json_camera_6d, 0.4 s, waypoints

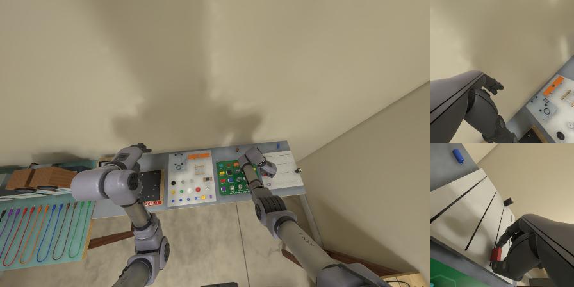R 323 195 901, 5 75 66, 100 1 -8, 12, tips 15 26 124, 22 62 125, 5 45 65, -12 42 58, -28 39 52. L -290 81 579, -7 38 92, -5 92 -38, 96, tips 15 12 123, 26 -105 124, 5 -106 125, -16 -106 122, -40 -102 103. Base. Head -6 64. Camera 930, 0 -43 -90
{"right": {"position": [0.323, 0.195, 0.901], "rotation": [0.068, -0.658, 0.750, 0.997, 0.009, -0.082], "gripper": 0.012, "thumb": [0.015, 0.026, 0.124], "index": [0.022, 0.062, 0.125], "middle": [0.005, 0.045, 0.065], "ring": [-0.012, 0.042, 0.058], "little": [-0.028, 0.039, 0.052]}, "left": {"position": [-0.290, 0.081, 0.579], "rotation": [0.996, 0.076, 0.042, -0.055, 0.922, -0.383], "gripper": 0.096, "thumb": [0.015, 0.012, 0.123], "index": [0.026, -0.105, 0.124], "middle": [0.005, -0.106, 0.125], "ring": [-0.016, -0.106, 0.122], "little": [-0.040, -0.102, 0.103]}, "base": [0.000, 0.000, 0.000], "head": [-0.099, 1.122]}

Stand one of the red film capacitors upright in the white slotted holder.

{"right": {"position": [0.323, 0.195, 0.901], "rotation": [0.068, -0.658, 0.750, 0.997, 0.009, -0.082], "gripper": 0.012, "thumb": [0.014, 0.026, 0.124], "index": [0.022, 0.062, 0.125], "middle": [0.005, 0.045, 0.065], "ring": [-0.012, 0.043, 0.057], "little": [-0.028, 0.040, 0.052]}, "left": {"position": [-0.289, 0.081, 0.579], "rotation": [0.996, 0.076, 0.042, -0.055, 0.922, -0.383], "gripper": 0.096, "thumb": [0.015, 0.012, 0.123], "index": [0.026, -0.105, 0.124], "middle": [0.005, -0.106, 0.125], "ring": [-0.016, -0.106, 0.122], "little": [-0.040, -0.102, 0.103]}, "base": [0.000, 0.000, 0.000], "head": [-0.099, 1.122]}
